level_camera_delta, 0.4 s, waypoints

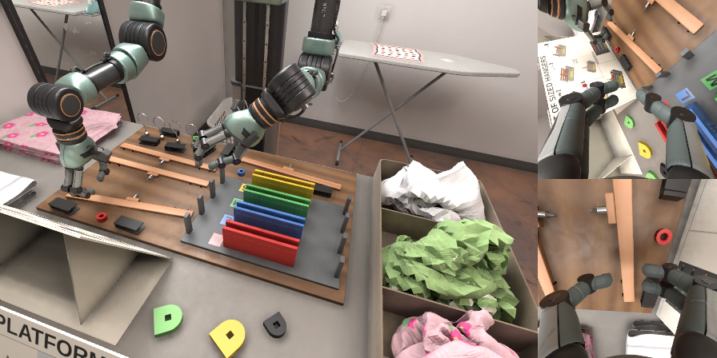R -417 513 542, 0 100 0, -16 0 -99, 36, tips 0 -27 129, 12 26 130, -12 26 130. L -110 372 493, -72 69 -11, 62 70 34, 23, tips 0 21 145, 12 -20 146, -12 -20 146. Base. Camera 1397, 4 64 76, 100 -6 0

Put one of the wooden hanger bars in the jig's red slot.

R502556500500500500501t500500500i500501500m500501500 L500500501500500500501t500500500i500500500m500500500 B500500500
